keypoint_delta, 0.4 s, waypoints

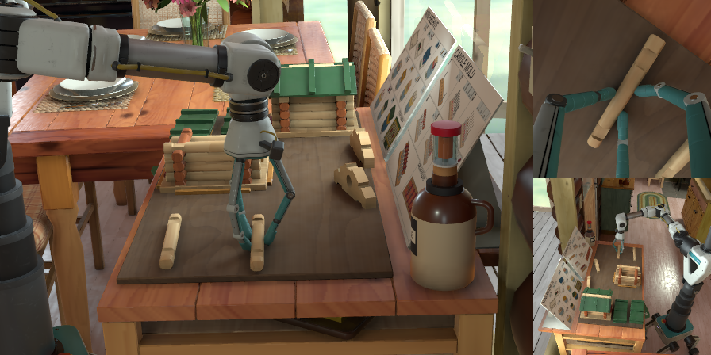R -43 591 1309, 0 100 0, -100 0 1, 32, tips 0 -16 202, 21 14 200, -21 14 200. Base. Camera 620, -2 35 94, 100 4 0

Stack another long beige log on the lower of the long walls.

R500486501483500501515500500t500509497i499493499m502492499
